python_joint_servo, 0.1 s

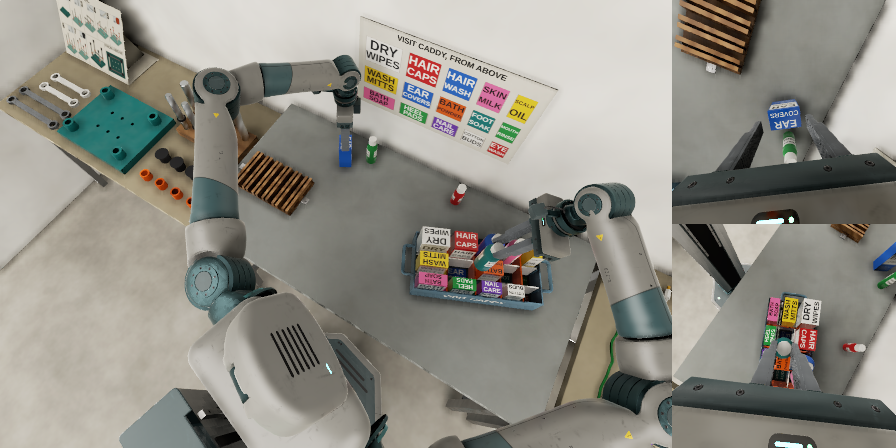R joints 94 30 -78 87 -67 97 -68, 606 -101 1065, -22 27 -94, 78 63 0, 25. L joints 111 55 -123 83 -76 76 -23, 649 478 933, 0 0 -100, 71 70 0, 80. Torso joints 671. Base. Camera 116 -85 1890, 27 33 -90, 73 -68 -3
right.servo_j([1.648, 0.530, -1.356, 1.516, -1.176, 1.700, -1.182])
right.gripper.move(0.025)
left.servo_j([1.937, 0.959, -2.146, 1.445, -1.328, 1.330, -0.394])
left.gripper.move(0.080)
torso.move(0.671)
base.move(0.000, 0.000, 0.000)

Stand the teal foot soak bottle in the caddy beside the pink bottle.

right.servo_j([1.644, 0.538, -1.363, 1.343, -1.212, 1.759, -1.356])
right.gripper.move(0.022)
